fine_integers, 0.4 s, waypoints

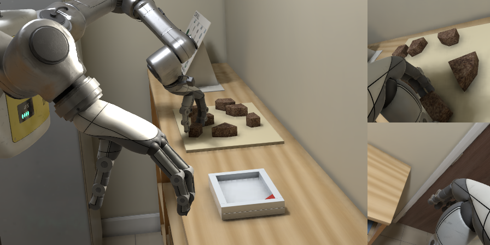R 472 -480 1090, 0 0 -100, 100 0 0, 104, tips 9 -10 133, 25 112 135, 7 113 135, -11 113 131. L 420 463 893, 0 0 -100, -45 -89 0, 48, tips 13 -17 134, 25 -82 135, 7 -82 135, -11 -44 67. Base. Camera 654 -1204 1427, -15 94 -30, 99 14 -6
47242,-48029,108987,-22209,-22185,13,10370,876,-997,13307,2489,11224,13492,652,11268,13535,-1138,11307,13135,42035,46335,89261,30562,-7239,22,4801,1314,-1748,13415,2542,-8157,13525,704,-8181,13516,-1076,-4369,6711,0,0,0

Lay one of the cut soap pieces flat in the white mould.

47228,-48040,108991,-22213,-22190,1,10370,877,-993,13308,2491,11222,13493,654,11266,13535,-1140,11305,13136,42046,46231,90023,30563,-7239,21,3343,1413,-3543,13108,2457,-7207,13336,679,-7225,13244,-1076,-4485,6211,-7,15,-2
